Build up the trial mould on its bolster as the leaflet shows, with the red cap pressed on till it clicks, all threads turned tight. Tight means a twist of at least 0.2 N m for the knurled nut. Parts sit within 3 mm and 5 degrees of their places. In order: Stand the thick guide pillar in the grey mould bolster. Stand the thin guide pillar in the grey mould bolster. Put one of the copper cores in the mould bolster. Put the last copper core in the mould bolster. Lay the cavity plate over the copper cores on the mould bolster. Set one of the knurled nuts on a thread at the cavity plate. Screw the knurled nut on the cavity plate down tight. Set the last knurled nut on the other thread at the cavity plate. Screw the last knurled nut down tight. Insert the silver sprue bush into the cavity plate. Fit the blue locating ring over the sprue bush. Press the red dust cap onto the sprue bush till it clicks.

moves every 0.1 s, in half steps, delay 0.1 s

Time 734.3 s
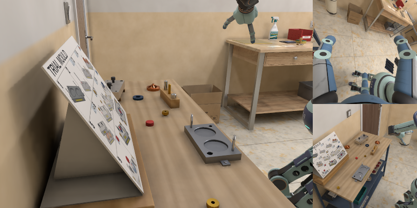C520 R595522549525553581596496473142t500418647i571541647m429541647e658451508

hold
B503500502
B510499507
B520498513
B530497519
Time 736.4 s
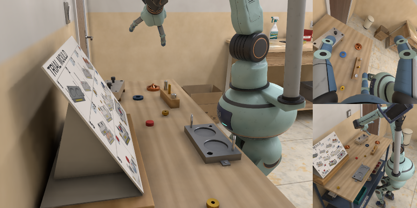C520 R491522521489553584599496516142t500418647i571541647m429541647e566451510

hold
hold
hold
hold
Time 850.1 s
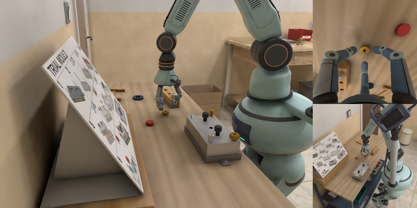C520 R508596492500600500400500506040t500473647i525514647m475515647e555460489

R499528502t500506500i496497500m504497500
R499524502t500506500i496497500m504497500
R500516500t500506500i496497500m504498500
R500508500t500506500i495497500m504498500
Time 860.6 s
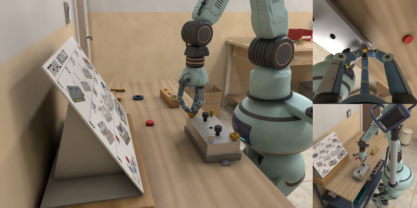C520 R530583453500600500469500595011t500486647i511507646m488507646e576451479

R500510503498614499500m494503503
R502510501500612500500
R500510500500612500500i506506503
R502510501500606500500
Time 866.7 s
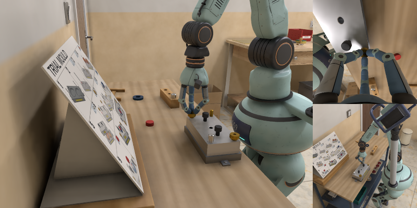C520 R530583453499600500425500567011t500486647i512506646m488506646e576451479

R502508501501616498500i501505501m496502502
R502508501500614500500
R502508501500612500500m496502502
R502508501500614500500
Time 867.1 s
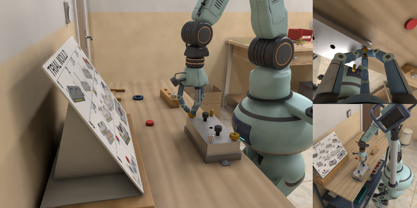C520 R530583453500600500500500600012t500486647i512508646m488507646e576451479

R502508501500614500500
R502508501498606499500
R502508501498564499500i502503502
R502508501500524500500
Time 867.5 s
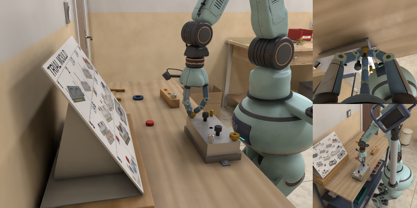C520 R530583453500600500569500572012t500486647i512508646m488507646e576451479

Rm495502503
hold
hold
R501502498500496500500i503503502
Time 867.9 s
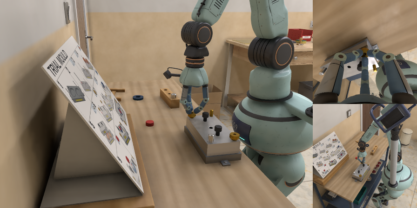C520 R530583453500600500573500569012t500486647i511508646m488507646e576451479

R503496500500484500500
R502496501500446500500i503502502
R500498500500408500500i500498500m500499500
R500500500500388500500i499497499m503498498
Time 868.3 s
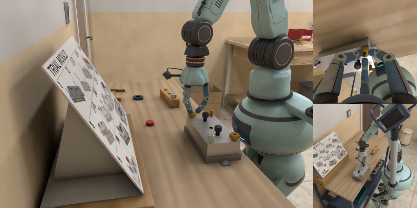C520 R530583453500600500540500592017t500486647i514510648m484509649e577451479

R500500500500386500500i498497498
R500500500502384501500
R500500500502384501500m502500499
R500500500500384500500
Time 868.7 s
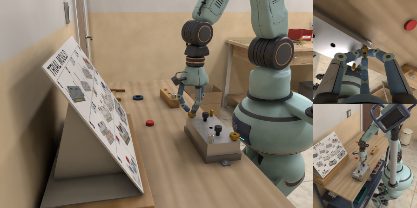C520 R530583453500600500455500589013t500486647i512507646m487507647e577451479

R500500500501388498500m501500500
R500500500501388498500
R500500500500386500500
R500500500500386500500
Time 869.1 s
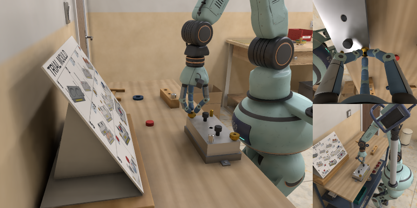C520 R530583453500600500403500525012t500486647i512507646m488507647e577451479

R500500500500384500500
R500500500500386500500
R500500500500386500500
R500500500500384500500
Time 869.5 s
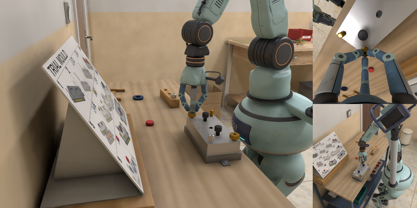C520 R530583453500600500420500441012t500486647i512507646m488507647e577450480

R500500500500386500500
R500500500502386501500
R500500500502384501500
R500500500501384498500
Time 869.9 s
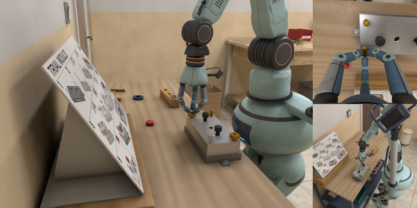C520 R530583453500600500493500400012t500486647i512507646m488507647e577450480

R500500500501386498500
R500500500500386500500
R500502500500386500500
R500502500502384501500
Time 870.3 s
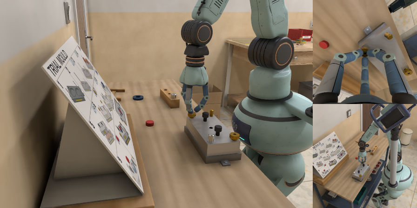C520 R530583453500600500571500430012t500486647i512507646m488507647e577451479

R500500500502384501500
R500500500500384500500
R500502500500390500500
R500506500500420500500
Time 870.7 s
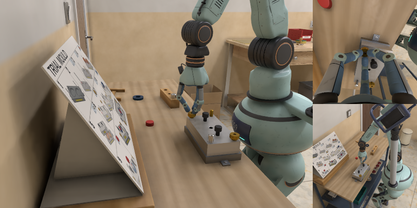C520 R530583453500600500600500509012t500486647i512507646m488507647e577451479

R500510500500458500500
R500510500500522500500
R499508502500580500500
R499508502500606500500
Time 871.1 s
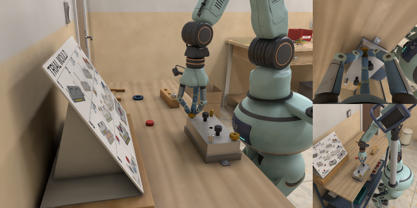C520 R530584453500600500600500499012t500486647i513507647m489507646e576451479

R499506502500612500500m498500502
R499506502500614500500
R500508503500614500500i498500500
R500508503501614498500m497500502
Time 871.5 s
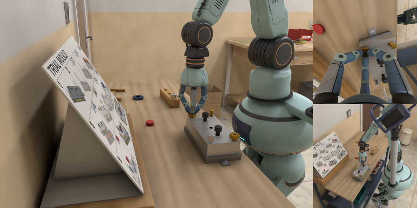C520 R530584453499600499567500426012t500486647i513507647m489507646e576451479

R500506503501614498500
R500508503501612498500m496500502
R502508501500614500500
R502508501500614500500i498499499
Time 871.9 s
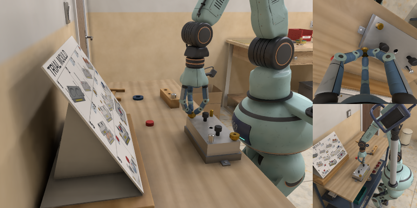C520 R530584453499600500490500401012t500486647i513507647m489507646e576451479

R502508501501614498500m495500503
R499508502500612497500i498500499
R502508501498614499500
R502508501500616500500
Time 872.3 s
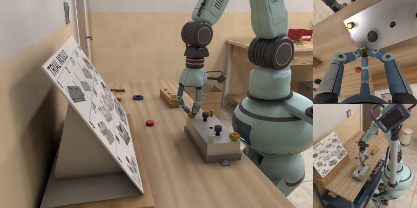C520 R530584453499600500419499441011t500486647i513507647m489506646e576451479

R502508501500614497500i498500499m494501503
R502508501498612499500
R502508501500612500500
R503508500498612499500m494502504
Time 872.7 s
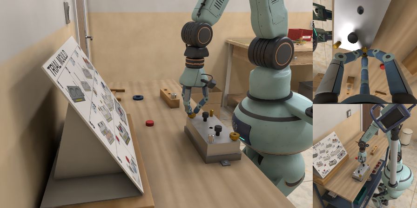C520 R530584453499600500402499521011t500486647i512507646m489506646e576451479

R503508500498612499500m493502504
R503508500498614499500i499499500m493502504
R503508500498614499500i500499501
R501508498498614499500m493503504
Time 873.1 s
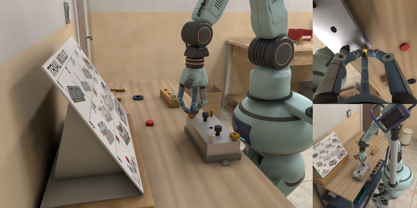C520 R530584453500600500450500587011t500486647i511507647m488506646e576451479

R501508498500612500500i500499500m493503503
R500508500500614500500
R500510500499614502500i500500499
R500508500499612502500
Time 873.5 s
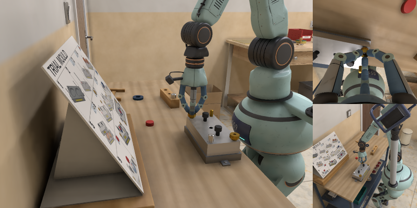C520 R530584453500600500531500595012t500486647i512507647m488507646e576451479

R500508500500606500500m493502504
R500508500500566500500
hold
hold
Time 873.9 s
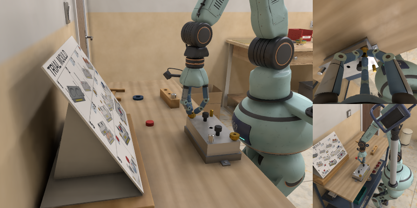C520 R530584453500600500573500569012t500486647i512507646m488507646e576451479

Rm492502504
hold
R498502499500498500500m492503504
R500496500500486500500
R500496500500452500500
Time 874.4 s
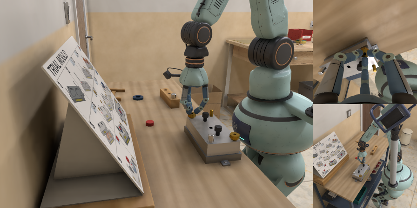C520 R530583453501600500569500572014t500486647i512507646m484508649e576451479

R501498498502418501500m499500500
R500500500502404501500m505498497
R500498500500402500500m506498497
R500498500498402499500
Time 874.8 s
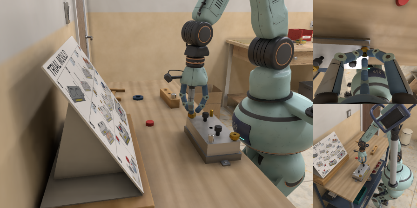C520 R530583453500600500508500600014t500486647i512507646m485508648e577451479

R500500500500402500500
R500502500500402500500
R500500500500400500500
R500500500500400500500
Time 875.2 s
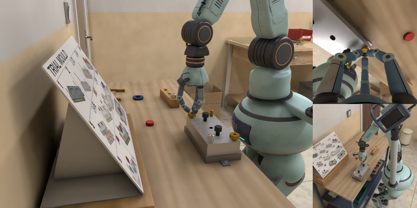C520 R530583453500600500438500578012t500486647i512507646m487508647e577451479

R500502500500402500500
R500502500500402500500
R500502500500406500500
R500506500500428500500
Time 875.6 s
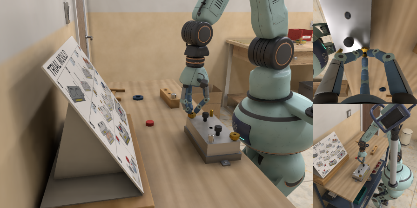C520 R530583453500600500401500517012t500486647i512507646m487508647e577451479

R500512500500458500500
R500510500500516500500
R502506501501568498500i501500501
R502506501501592498500
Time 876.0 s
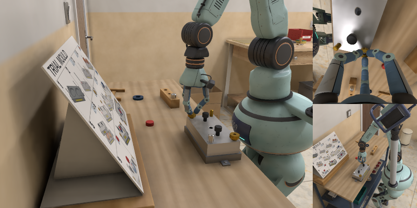C520 R530584453500600500403500523012t500486647i512506645m487508647e576451479

R502506501500596500500i501501502
R502506501500596500500t500499500m501499499
R502506501500592500500i502502502
R502506501501558498500
